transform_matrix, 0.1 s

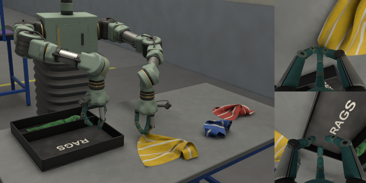R 602 -76 100, 0 0 -100, -100 -4 0, 29, tips 0 -22 147, 20 11 147, -19 11 147. L 630 131 36, 0 0 -100, 99 13 0, 0, tips 0 7 146, 6 -6 147, -6 -4 147. Base. Camera 1667 -516 655, -81 47 -34, 49 87 4
right matrix: 0.041 -0.999 0.000 0.602 -0.999 -0.041 0.001 -0.076 -0.001 0.000 -1.000 0.100; gripper: 0.029; thumb: 0.000 -0.022 0.147; index: 0.020 0.011 0.147; middle: -0.019 0.011 0.147
left matrix: -0.126 0.992 -0.001 0.630 0.992 0.126 -0.002 0.131 -0.002 -0.001 -1.000 0.036; gripper: 0.000; thumb: 0.000 0.007 0.146; index: 0.006 -0.006 0.147; middle: -0.006 -0.004 0.147
base: 0.000 0.000 0.000

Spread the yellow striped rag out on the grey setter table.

right matrix: 0.041 -0.999 -0.001 0.602 -0.999 -0.041 0.001 -0.077 -0.001 0.001 -1.000 0.100; index: 0.020 0.012 0.147; middle: -0.018 0.011 0.147
left matrix: -0.119 0.993 -0.011 0.629 0.993 0.119 -0.002 0.132 -0.001 -0.011 -1.000 0.046; gripper: 0.033; thumb: 0.000 -0.018 0.129; index: -0.024 0.014 0.120; middle: 0.024 0.014 0.120
